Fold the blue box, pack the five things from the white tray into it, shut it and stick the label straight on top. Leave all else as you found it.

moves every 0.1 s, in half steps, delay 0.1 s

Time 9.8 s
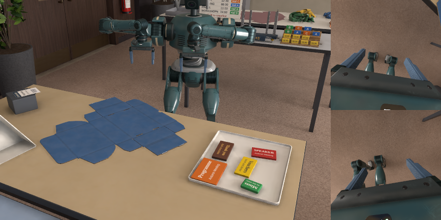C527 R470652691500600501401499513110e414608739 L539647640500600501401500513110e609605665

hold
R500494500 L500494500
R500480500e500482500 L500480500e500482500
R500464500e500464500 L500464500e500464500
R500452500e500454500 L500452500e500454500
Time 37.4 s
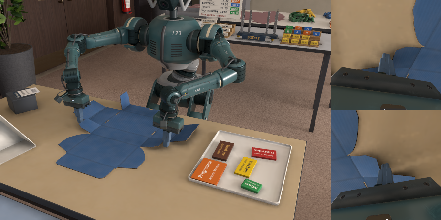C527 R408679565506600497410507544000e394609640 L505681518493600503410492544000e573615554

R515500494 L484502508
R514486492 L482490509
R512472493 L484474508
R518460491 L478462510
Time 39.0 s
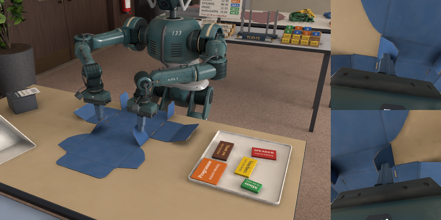C527 R435670553506600497410507544000e406606625 L479672531493600502410493544000e554611554

R527542487 L473542513e470514505
R518540491 L482540509
R511534496 L489532504
R506522498 L494522502
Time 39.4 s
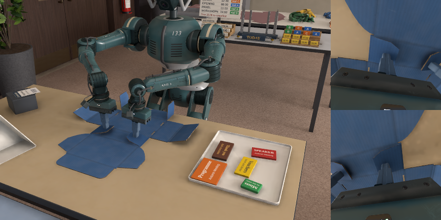C527 R440678550506600497410506544000e410609621 L474680534494600503410493544000e548614555

R500508500 L498514501
R494484502 L506490498
R484458508 L516464492
R462438517 L536440482
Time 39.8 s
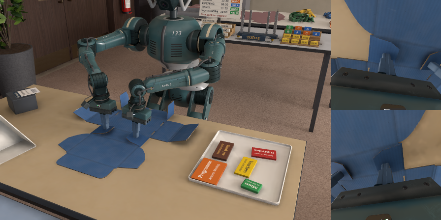C527 R439677550506600497410507544000e410610621 L474678534494600503410493544000e548615555

R446438527 L556438474
R429460534503500507500 L573460466495500493500
R426480535505500513500 L574482463493500488500e542478497
R449492524 L549492477496500491500
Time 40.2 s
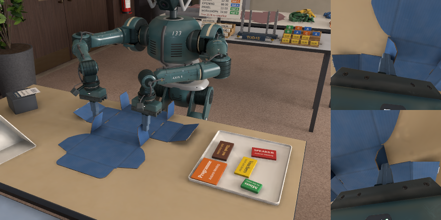C527 R427666557503600498410503544000e403604628 L487668528497600501410497544000e558610553

R479496508501500504500
L502502499
hold
hold
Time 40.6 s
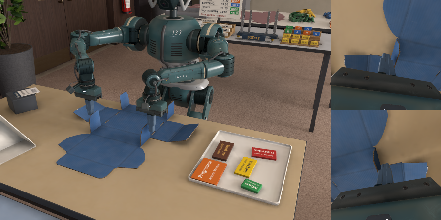C527 R422665559500600499410500544000e401603630 L491667525499600500410499544000e561608553

hold
R523502532492472497500 L515504533
R548504563484442493540e455496560 L528508566500500500530
R568504566480430493540 L528508577498500501500e553500503
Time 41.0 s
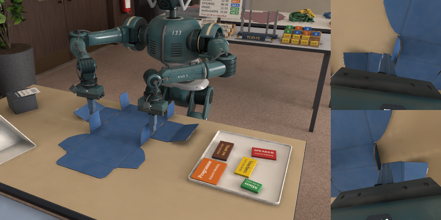C527 R426666563502600496405503531000e399603633 L493668530499600500410499544000e563608553

R583506549480430493540 L521508571496500501500e540492504
R593510531480430493540 L516510569
R596514517482430492540 L513512572498500501500
R596516499482430492540 L510510571496498501500
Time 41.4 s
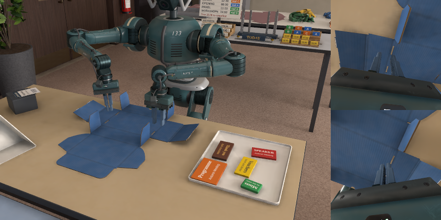C527 R444667572512598484403508479009e393603641 L498670545499600498410500544030e572608554

R596518487480430493540 L512508570
R593522475479430491540 L518506568499500503500
R589524470481430490540 L522506569499500503500
R588524466480430493540 L526504567496500501500
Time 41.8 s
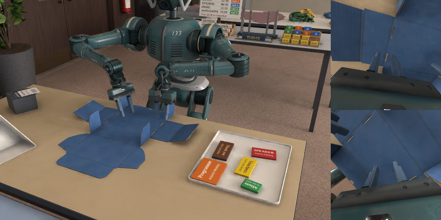C527 R461671569525595480422507437041e397609635 L500671558498600495410500543030e576609554

R582524468480436493540 L530504566496500501500e517498504
R554528479487458494537 L531504565e517498504
R522528491 L529502564498500501500e510500503
R504530499 L528502566496500501500e509504501
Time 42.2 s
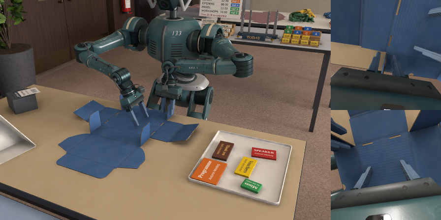C527 R478677563538591482457500410081e405617626 L508672574496600492410500543030e580609555

R498530501 L528504562496498501470e506506500
R498520501 L519502538e500504500
R498520501501500502500
hold
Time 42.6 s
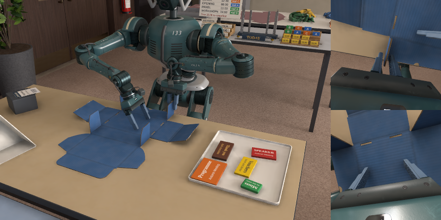C527 R478679563539590481457500410096e406619626 L512673585495599490409500543014e581610555

L499500498
hold
L501500497504500499500
L497492493522500490500
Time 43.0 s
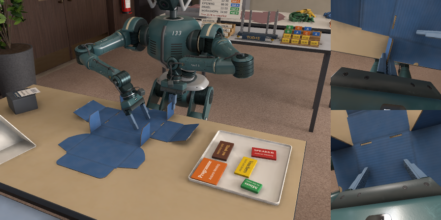C527 R478679563539590481457500410096e406619626 L512673585495599490410500543003e581610555

L492484486540502480500
L488480481550502474500
L486480475551500476500
L485484467544500481500
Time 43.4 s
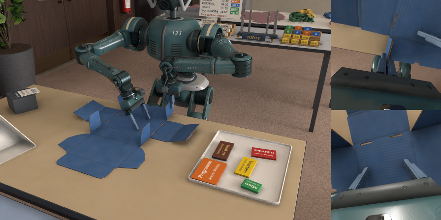C527 R478679563539590481457500410096e406619626 L510669582510598520410500543003e579609555

L482486460529500487500
L477492451515500494500
L473496446
L472504444
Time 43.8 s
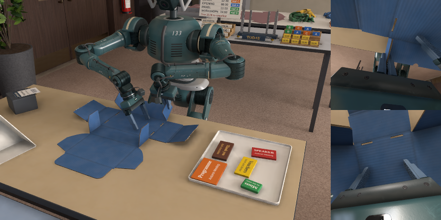C527 R478679562539590481457500410095e406619626 L508666576519590539410500544002e572611554

L472510444
L473518446
L474526450e480500499
L476530455
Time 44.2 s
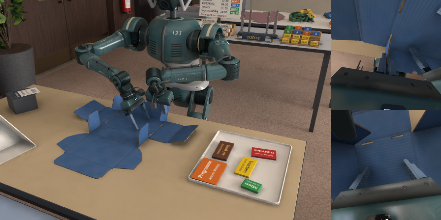C527 R478679562539590481457500410094e406619626 L503667567519589540410500544003e567612553

L480534460
L483536466
L487536471
L491526482
